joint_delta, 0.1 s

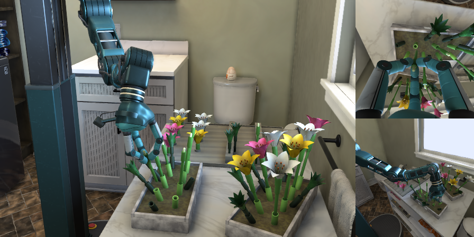R joints 63 57 56 -18 -90 -126, 354 -531 178, 22 13 -97, 44 87 21, 7, tips 0 -13 151, 10 6 151, -9 5 150. Torso joints 673. Base. Camera 527 -1429 585, -10 94 -32, 99 10 0

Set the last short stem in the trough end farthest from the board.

R503499469502527507493t500509495i488493492m512493492
